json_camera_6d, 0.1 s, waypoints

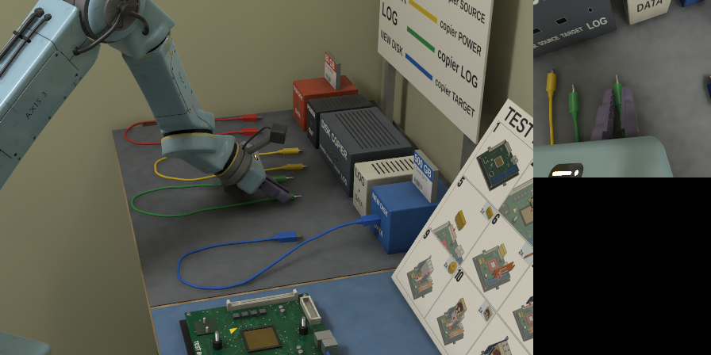R 26 29 1433, 77 49 41, 16 46 -87, 10. Camera 723, -1 -88 -47
{"arm": {"position": [0.026, 0.029, 1.433], "rotation": [0.618, -0.736, -0.277, 0.163, 0.465, -0.870], "gripper": 0.010}}

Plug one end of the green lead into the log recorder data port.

{"arm": {"position": [0.053, 0.013, 1.401], "rotation": [0.620, -0.735, -0.275, 0.161, 0.462, -0.872], "gripper": 0.000}}
